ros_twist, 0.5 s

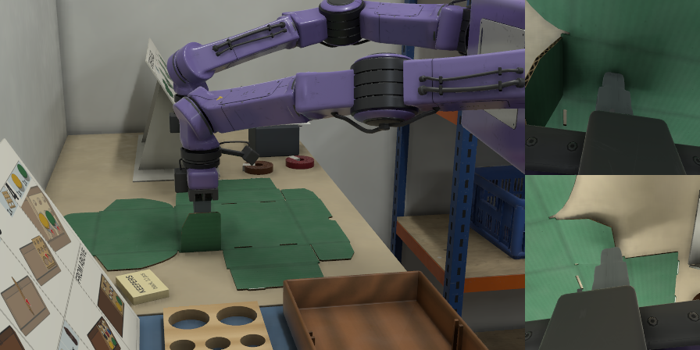R 633 -284 60, 0 0 -100, 11 -99 0, 0. L 606 -45 15, 0 0 -100, 12 -99 0, 0. Base. Camera 546 1136 484, -4 -95 -30, -100 4 0

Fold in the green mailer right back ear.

right_twist: {linear: {x: 0.002, y: -0.012, z: -0.084}, angular: {x: 0.00, y: 0.00, z: 0.00}}
right_gripper: {position: 0.000}
left_twist: {linear: {x: 0.000, y: 0.000, z: 0.000}, angular: {x: 0.00, y: 0.00, z: 0.00}}
left_gripper: {position: 0.000}
cmd_vel: {linear: {x: 0.000, y: 0.000}, angular: {z: 0.000}}
